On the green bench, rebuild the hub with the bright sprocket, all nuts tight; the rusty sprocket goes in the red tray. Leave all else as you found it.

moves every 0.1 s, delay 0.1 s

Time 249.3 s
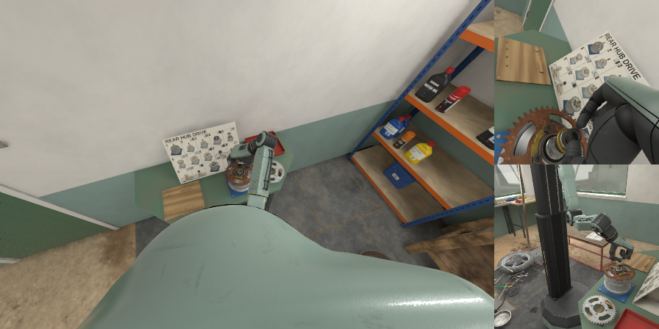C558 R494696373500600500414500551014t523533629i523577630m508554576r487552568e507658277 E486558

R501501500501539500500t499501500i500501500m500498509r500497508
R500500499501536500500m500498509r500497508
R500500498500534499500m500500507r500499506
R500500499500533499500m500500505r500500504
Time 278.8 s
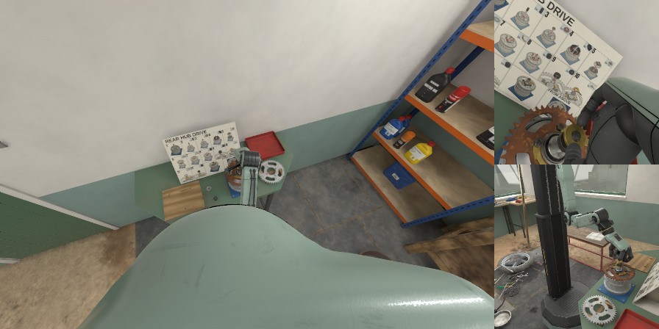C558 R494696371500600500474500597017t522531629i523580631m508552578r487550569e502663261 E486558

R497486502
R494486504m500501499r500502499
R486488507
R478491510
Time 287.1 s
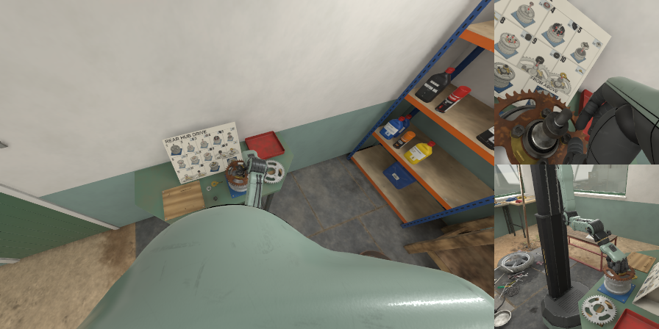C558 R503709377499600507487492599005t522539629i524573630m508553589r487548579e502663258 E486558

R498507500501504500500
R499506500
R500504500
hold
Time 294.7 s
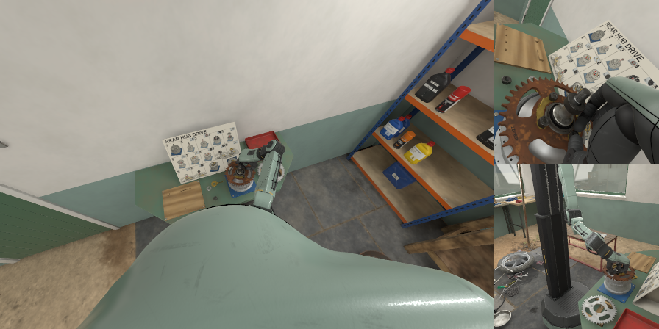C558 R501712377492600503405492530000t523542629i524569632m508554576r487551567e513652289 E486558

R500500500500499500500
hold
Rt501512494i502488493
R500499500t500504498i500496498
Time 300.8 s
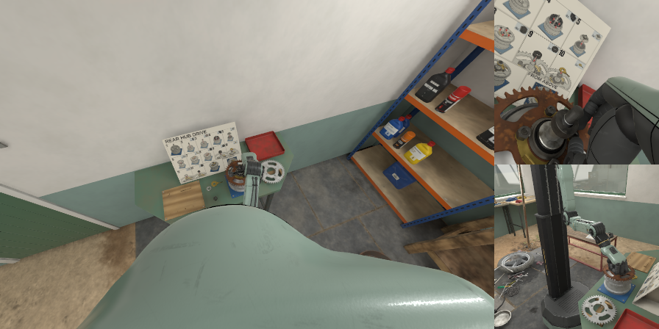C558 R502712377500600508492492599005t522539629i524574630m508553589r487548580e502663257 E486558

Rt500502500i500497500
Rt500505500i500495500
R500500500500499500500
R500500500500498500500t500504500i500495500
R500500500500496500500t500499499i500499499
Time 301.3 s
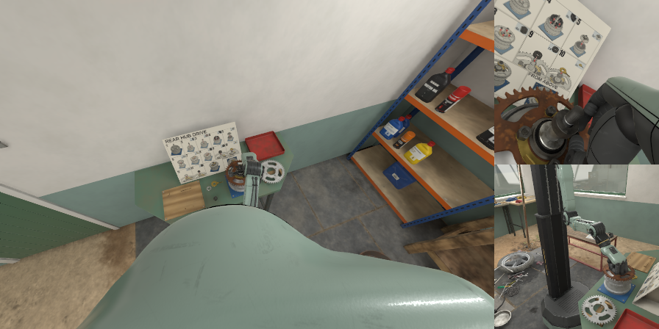C558 R502712377500600508491492599000t522543629i524570631m508553589r487548580e502663257 E486558

R500500500500492500500t501503498i501496498m500500499r500501498
R500500500500486500500t501506496i501493495m500500496r500500496
R500500501500479500500t501508496i502491495
R500500501500474500500m500500496r500500496
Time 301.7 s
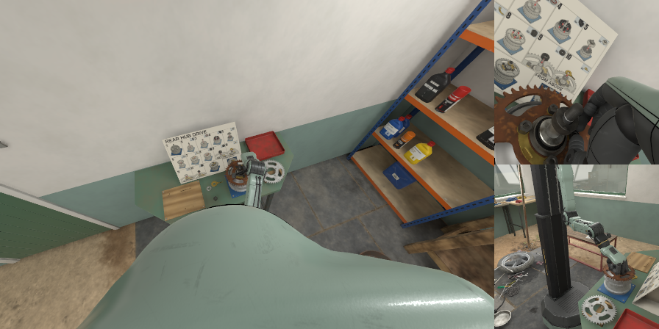C558 R502712377499600508475492596000t523543628i524570631m508553586r487548577e503663261 E486558

R499500501500471500500m500500496r500500497
R499500501500469500500r500500497
R499500501499466500500m501500496r500501497
R499500501499464500500
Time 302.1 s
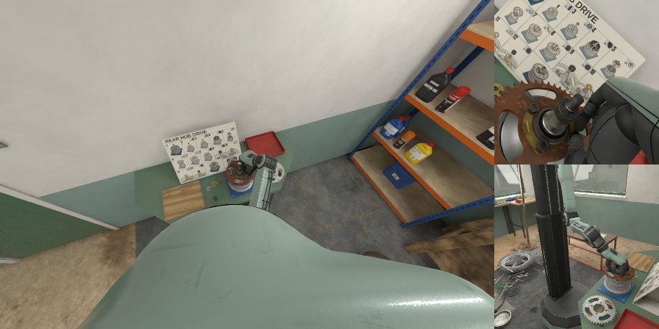C558 R502712378495600507435492575000t522543628i525570631m508553582r487548573e508659273 E486558

R499500501500461500500m500500496r500501497
R498500501500463500500
R499500500499478501500m500501497r500501497
hold
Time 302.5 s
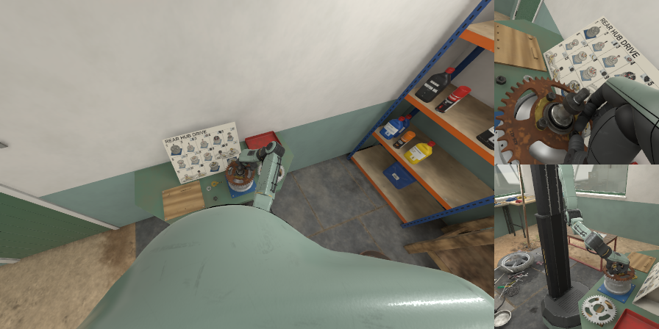C558 R501712378492600503405492531000t522542628i525570631m508553578r487550569e513652289 E486558

R499500499500499500500
Rr500501499
hold
R500500500t501506497i501494497
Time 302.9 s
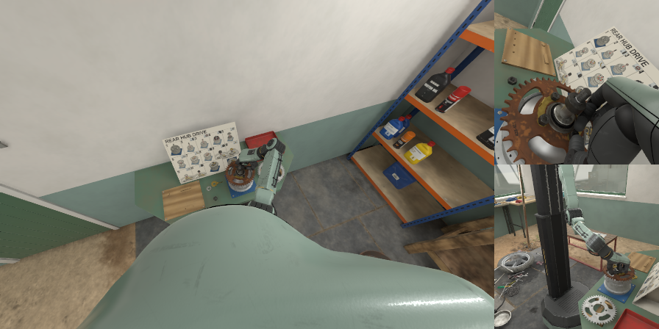C558 R501712378492600502404491528000t522542628i525570631m508554576r487551567e514652290 E486558

R500499500t500502499i500498499
R499497500500505499500t500499500i500501500r500499501
R500497499500520499500
R501497499500534500500t500499500i500502500
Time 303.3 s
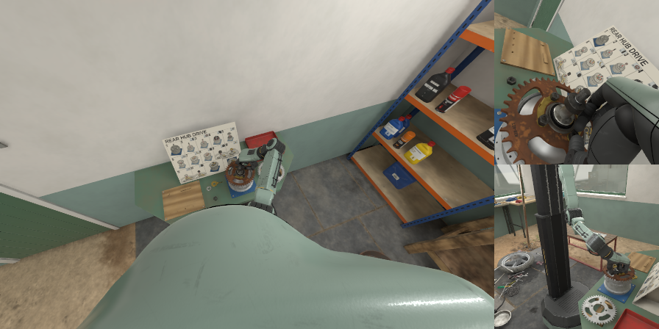C558 R501712378493600503407492535001t522542628i525570631m508554576r487551568e512654285 E486558

R501499498501538500500t500497500i499503500m500499504r500499503
R501499498501537500500t500498500m500499508r500499506
R500500499501535500500m500498509r500499507
R500501500501532499500m500500507r500499507
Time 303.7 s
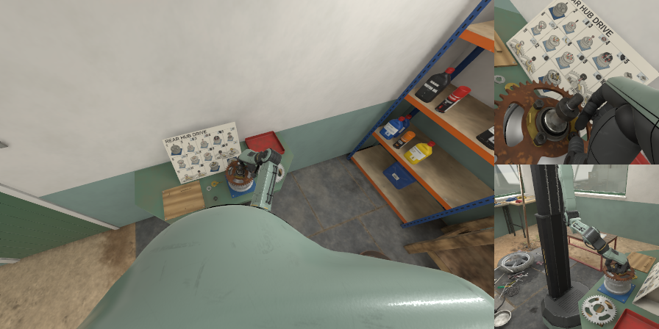C558 R502711378495600506439492579004t522540628i524573631m508553582r487549572e506661268 E486558

R500502499501529499500m500500505r500499505
R501502499501527500500r500500504
R501502499501526500500m499500502r500500502
R500501500501521499500
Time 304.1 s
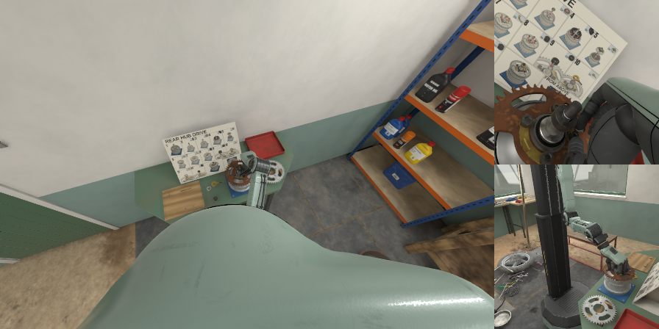C558 R502712377498600508478492597004t522539628i524574631m508552588r487548579e503663259 E486558

R499501500500511499500m500500501
hold
hold
hold
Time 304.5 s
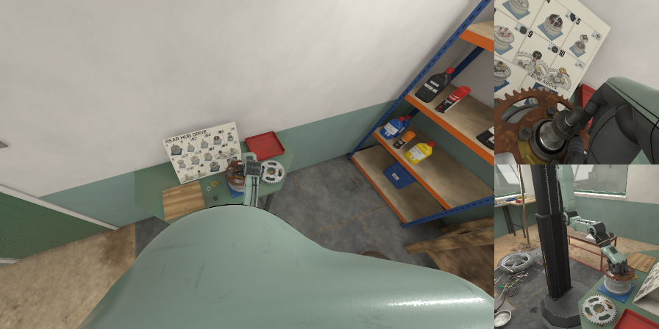C558 R502712377500600508493492599004t522539628i524574631m508552589r487548580e502663257 E486558

R500500499500499500500t501503501i501497500
R500500499500498500500t501504501i501495500
Rt500504500i500495500
R500500501500498500500t500504500i500499500
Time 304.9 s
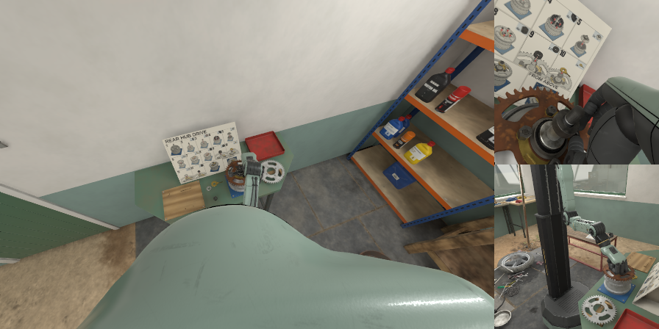C558 R502712377500600508491492599000t522542629i524571631m508552589r487548580e502663257 E486558

R500500500500492500500t500499499i500498499
R501500500500486500500t500502498i501495497m500500499r500500499
R500501501500480500500t501505497i502492496m500500496r500500496
R500501501500475500500t501508496i502490495
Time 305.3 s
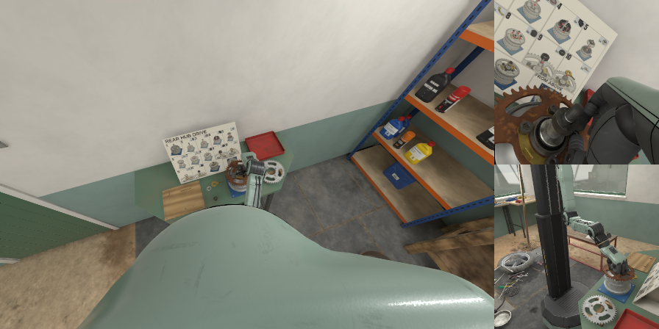C558 R502712377499600508476492597000t522543628i524570631m508552589r487548579e503663260 E486558

R499500501500473501500m500500496r500500496
R499500501500470500500m500500496r500500497
R499501501500466500500m500500496r500500497
R499501501499464500500m500500496r500501497
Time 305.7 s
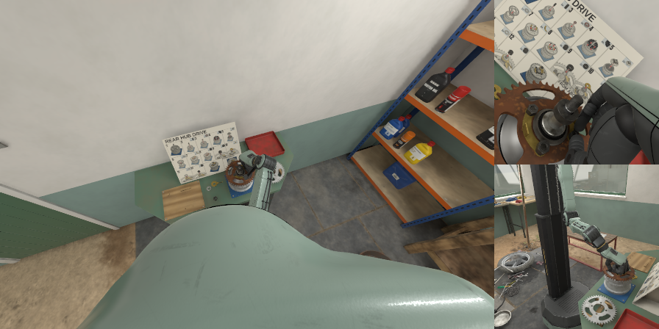C558 R502712378495600507437492577000t522543628i524570631m508552583r487548574e508660272 E486558

R499501501499462500500
R498501501500461500500m500500496r500501497
R499500500500474500500
Rm500501497r500501497
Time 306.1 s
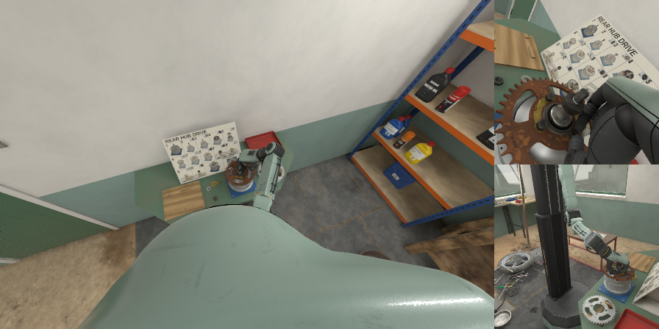C558 R501712378492600503406492532000t522542628i524570631m508552578r487550570e513652289 E486558

hold
hold
R500499500t501505498i501495498
R500498500500503500500t500501500i500499500r500500501
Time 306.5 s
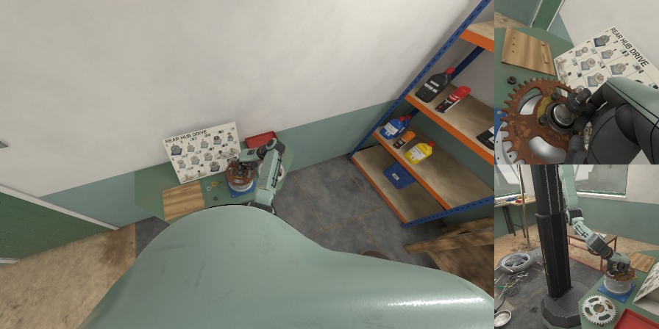C558 R501712378492600503405492529000t522543629i524570631m508553576r487551568e514652290 E486558

R500497500500518500500t500499500i500501500m500499501
R501497499500534500500
R501498497500538500500t501498500i500502500
R500499498501536500500i500502500r500499501
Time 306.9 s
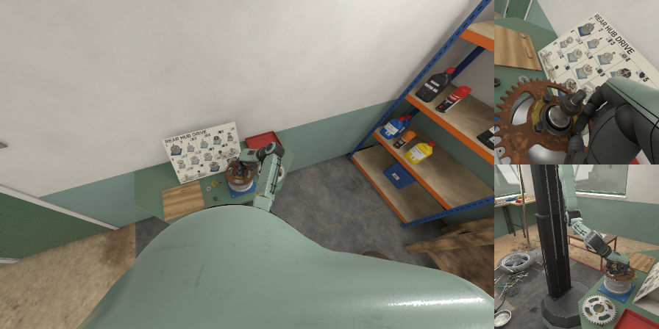C558 R502711377493600504419492559001t522542629i524571631m508552577r487551569e509658276 E486558

R500500500501535499500t500498500i499503500m500500506r500498505
R501501500501533499500m500500507r500499507
R501502499501530500500i500501499m500500507r500499507
R500502499501527500500i500500499m500500506r500500505
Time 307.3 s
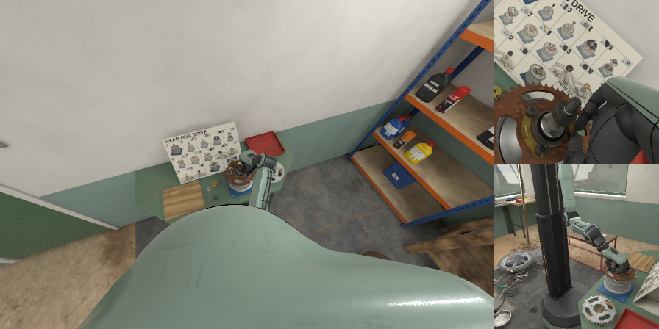C558 R502711377497600507458492590004t522540629i524574631m508552583r487549575e504662262 E486558

R500501499501526499500m500500505r500500503
R500501499501522499500r500500502
R500501500501512500500
hold
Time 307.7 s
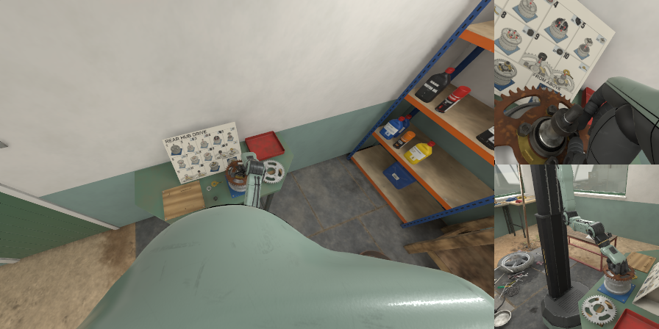C558 R502712377499600508491492599004t522539629i524573631m508552589r487549579e502663257 E486558

hold
hold
Rt500503500i500497500
R500500499500499499500t500505500i500495500
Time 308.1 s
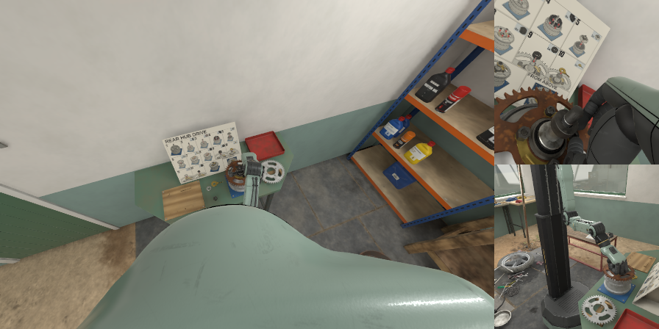C558 R502712377499600509492491599004t522539629i524573631m508552589r487548579e502663257 E486558

R500500500499498500500i501495500
R500500500499497500500t500504500i500499500
R500501500500493500500t500500499i500498499
R500501500501487500500t501503497i501495497m500500498r500500498
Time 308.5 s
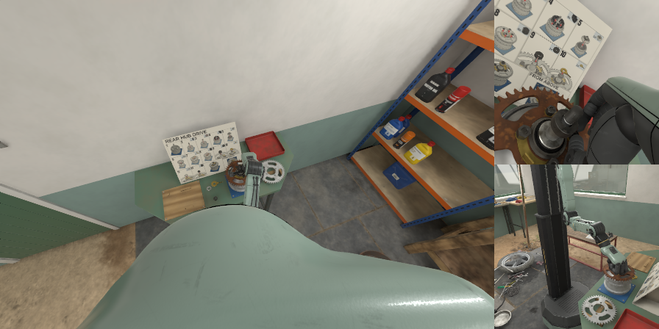C558 R502712377499600508488492599000t522543629i524571631m508552589r487548579e502663258 E486558

R500500501500480500500t501506496i502491495m500500496r500500496
R499500501499474500500t501507496i502491495
R499500501500472500500i502490495m500500496r500500496
R499500501500470500500m500500496r500500497
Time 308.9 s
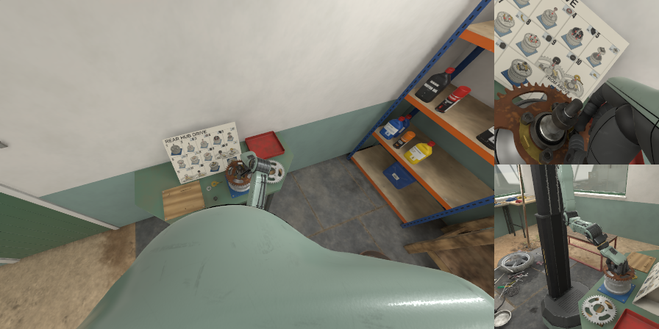C558 R502712377497600507457492590000t522543628i524570631m508552585r487548576e505662265 E486558

R499500501500467500500m500500496r500500497
R499500500500464500500m500500496r500501497
R499500500499461500500
R498500501499461500500t501508496m500500496r500501497
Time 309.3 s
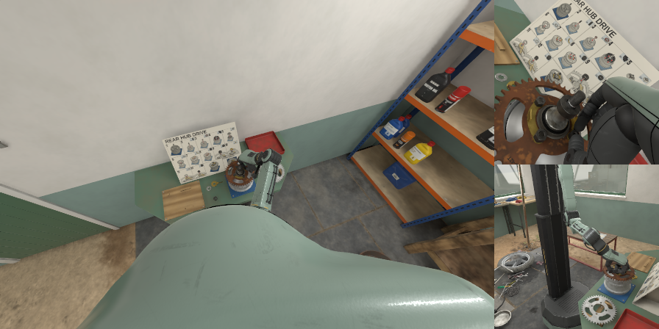C558 R502712378494600505418492556000t522543628i525570631m508552580r487549571e511656282 E486558

R499500500500475501500
R499500500500491500500m500501498r500501498
hold
Rm500502499r500502498
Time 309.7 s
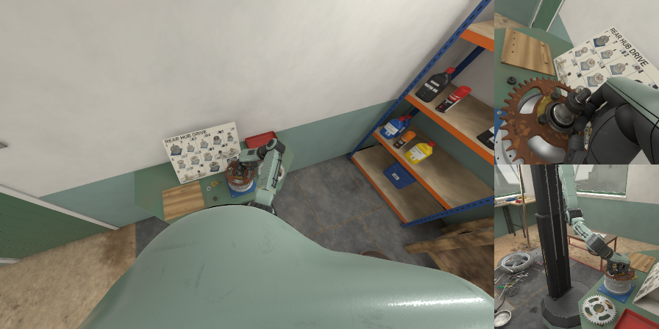C558 R501712378492600503404492528000t523542628i525570631m508553577r487550569e513652290 E486558

Rt500507497i501493496m500501499r500501499
R500499499t500503499i500497499
R500498499500503500500t500499500i500501500m500499501r500499501
R500497499500517500500
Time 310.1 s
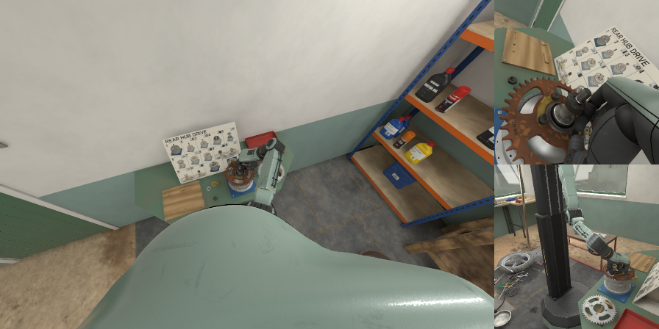C558 R501712377493600502405492529000t522542628i524570631m508554576r487551568e513652289 E486558

R501496499500532500500t500498500
R501498498501538500500i500502500
R501499498501537500500t500498500i499503500m500499504r500499504
R500501499501535500500m500500507r500499506
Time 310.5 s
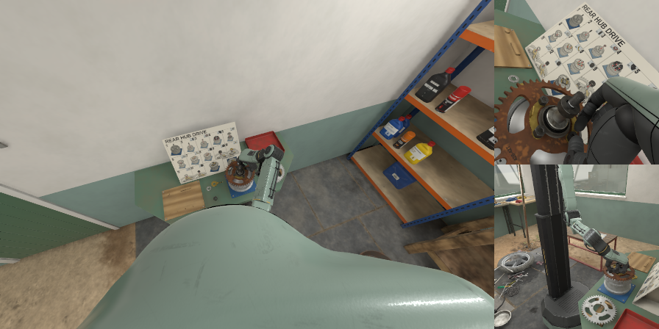C558 R502711377494600505427492568003t522541628i524571631m508553577r487551569e508660273 E486558

R500501500501533500500m500500507r500499507
R501502499501530499500m500500507r500499506
R501502499501527499500m499500506r500499505
R500501499501526500500m500500504
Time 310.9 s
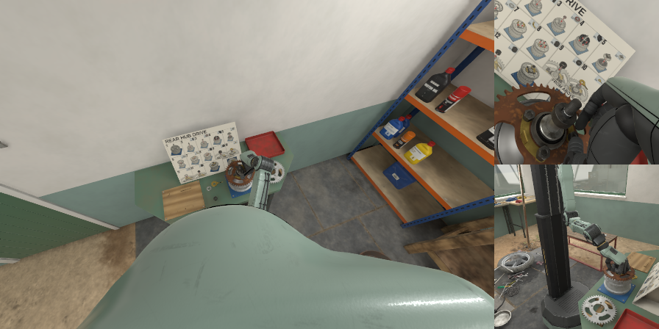C558 R502712377497600507467492594005t522539628i524574631m508552586r487549577e503663260 E486558

R500501500501523500500m500500502r500500502
R500501500500513499500m500500501
hold
hold
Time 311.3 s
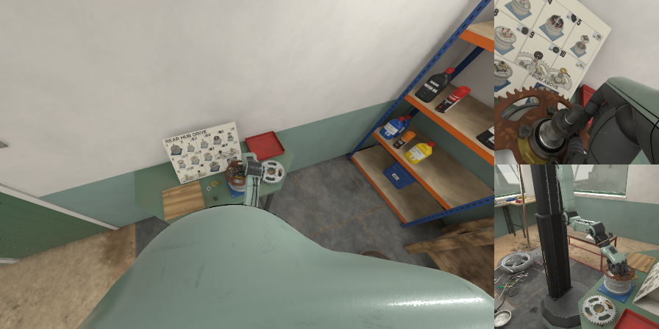C558 R502712377500600508493492599005t522539628i524574631m508552589r487549580e502663257 E486558

hold
hold
Rt500502500i500497499
R500500500500499500500t500504500i501494499
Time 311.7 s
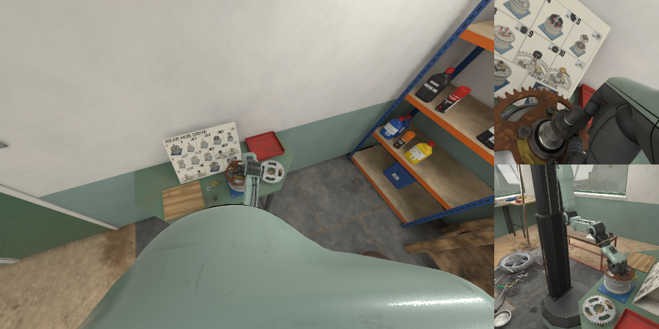C558 R502712377500600508492492599004t522539628i524573631m508552589r487549580e502663257 E486558

R500500500500498500500
R500500500500497500500t500503500i500498500
R500500500500493500500t500499500
R500500500500487500500t501503498i501495497m500500498r500500498
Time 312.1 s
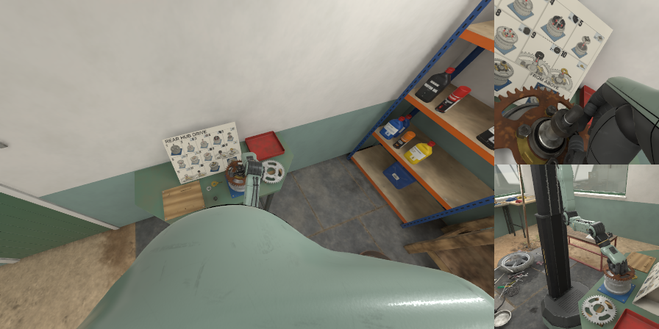C558 R502712377499600508486492599000t522542629i524570631m508552589r487549580e502663258 E486558

R500500500500480500500t501506497i502492496m500500496r500500496
R500501501500475500500t501507496i502491495
R499500501500472501500t501508496i502490495m500500496r500500496
R499500500500469501500m500500496r500500497
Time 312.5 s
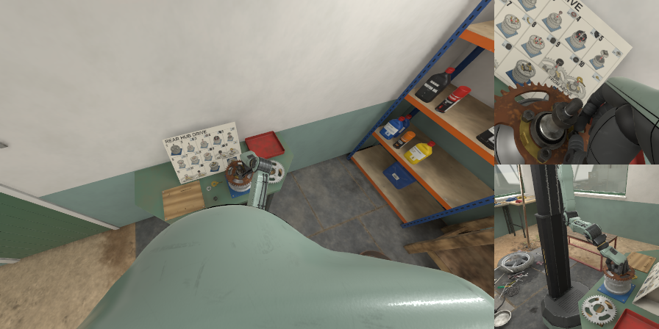C558 R502712377496600507452492587000t523542628i525570631m508552585r487549575e505662265 E486558

R499501501500467500500m500500496r500500497
R498501501499465499500t500508497m500500496r500501497
R498501500499461500500m500500496r500501497
R498501500500461500500
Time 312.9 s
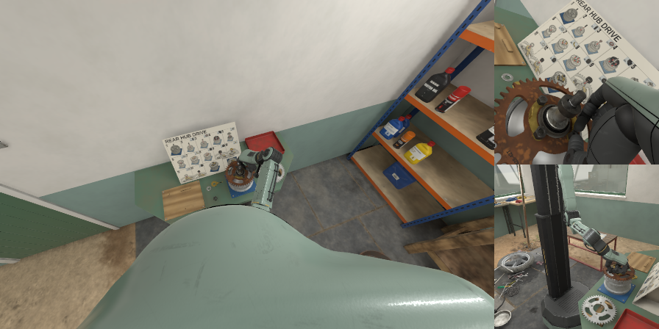C558 R502712378493600504414492550000t522542628i525570631m508552579r487550571e511656282 E486558

R499500500500475500500m500501497r500501497
R499500500500491500500
hold
Rm500501499r499501499
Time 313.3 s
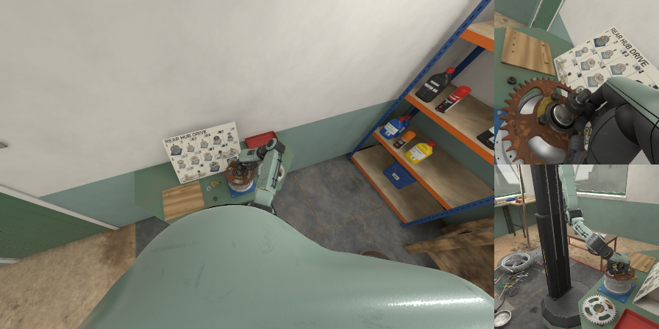C558 R501712378492600503405492529000t522542628i525569631m508553577r487551568e513652289 E486558

Rt501507497i501493496
R500499500t500503499i500497499r500501500
R500498499500502500500t500499500i500501500m500499501r501499501
R501497499500516500500
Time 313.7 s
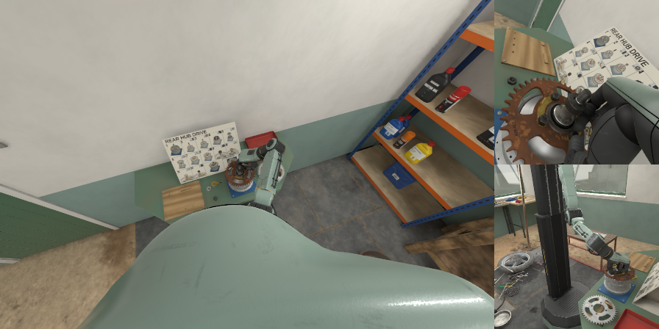C558 R501712377492600503405492530001t522542629i525570631m508554576r486551568e513652289 E486558

R501497499500533500500t500498500r500499500
R501498498500538500500t500497500i499504500m500499503r500499503
R501499498500537500500t500498500m500500507r500499506
R501500500501535499500m500500507r500499507
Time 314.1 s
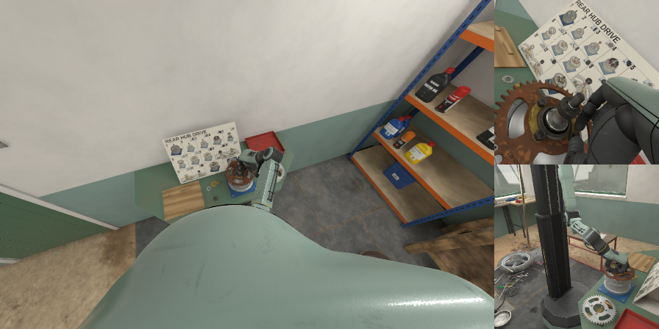C558 R502711377494600505432492573004t522539629i524573631m508552580r487549572e508660273 E486558

R500501500501533499500m500500507r500499507
R500502500501530500500m500500506
R501502499501528500500i500500499m500499504r500500503
R501501499501527499500m500500502
